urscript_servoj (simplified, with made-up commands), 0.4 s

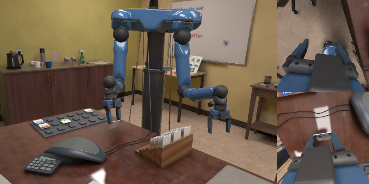R joints -11 9 104 11 -96 -45, 522 -84 115, 23 24 -94, 85 -52 7, 53. L joints 42 6 104 0 -104 -20, 384 490 88, 8 7 -99, 38 -93 -4, 94. Torso joints 678. Base. Camera 1621 357 598, -93 -26 -25, -28 96 3
right: servoj([-0.1987, 0.1532, 1.8078, 0.1892, -1.6817, -0.7867])
right: rq_move(111)
left: servoj([0.7321, 0.1058, 1.8157, -0.0030, -1.8178, -0.3479])
left: rq_move(0)
set_torso([0.678])
set_base([0.000, 0.000, 0.0000])

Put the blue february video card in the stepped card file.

right: servoj([-0.3926, 0.1542, 1.7592, 0.2820, -1.3730, -0.6291])
right: rq_move(124)
set_base([0.000, 0.000, -0.0003])
